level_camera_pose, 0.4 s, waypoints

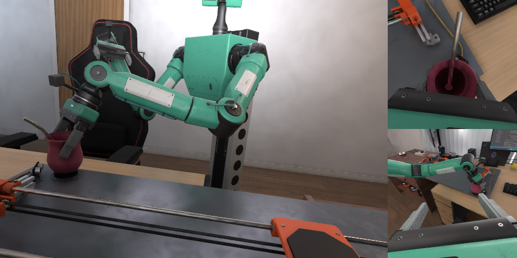R -318 -22 943, 44 38 -81, -86 -10 -51, 110. L -322 213 548, -37 86 -35, -71 -2 70, 83. Camera 1061, 2 24 97, 100 -9 0
R420495486544538419414490449110 L419553387463586465429498570083

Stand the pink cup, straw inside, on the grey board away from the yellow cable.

R420495486544538418414490449110 L419553387463586465429498570110
